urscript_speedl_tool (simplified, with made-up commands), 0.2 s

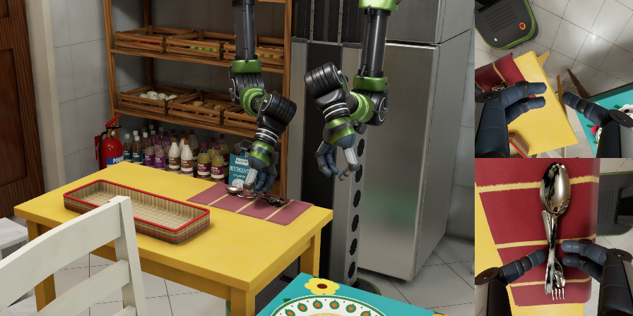R 58 647 1553, -7 100 5, 52 0 85, 21, tips 0 -19 130, 12 18 131, -12 18 131. L 243 545 1417, 0 100 0, 49 0 -87, 21, tips 0 20 129, 12 -18 131, -12 -18 131. Base. Camera 666, 0 33 94, 100 0 0

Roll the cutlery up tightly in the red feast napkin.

right: speedl(in_tool([0.010, 0.000, -0.107, 0.00, 0.00, 0.00]), a=5)
right: rq_move(214)
right: set_thumb([0.000, 0.000, 0.000])
right: set_index([0.000, 0.000, 0.000])
right: set_middle([0.000, 0.000, 0.000])
left: speedl(in_tool([0.000, 0.000, 0.000, 0.00, 0.00, 0.00]), a=5)
left: rq_move(213)
left: set_thumb([0.000, 0.000, 0.000])
left: set_index([0.000, 0.000, 0.000])
left: set_middle([0.000, 0.000, 0.000])
set_base([0.000, 0.000, 0.00])
